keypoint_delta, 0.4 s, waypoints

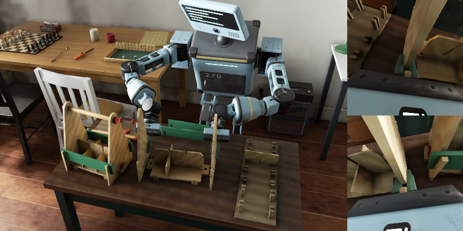R -147 945 1131, -12 60 -79, -99 -1 15, 9. L 154 944 1076, -15 59 -80, -98 0 19, 9. Base. Camera 1010, -1 56 83, 100 2 0

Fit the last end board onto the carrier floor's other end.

R499506498500500502517500498 L500507500501500500483500502 B499500500
